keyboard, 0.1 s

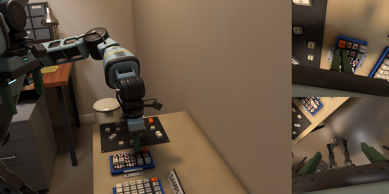R -326 263 634, 0 100 0, -21 0 -98, 110. L -62 506 750, 1 100 -1, 19 -1 -98, 5. Base. Camera 546, -3 40 92, 100 6 0

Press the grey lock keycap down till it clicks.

L> r10 w1 z17
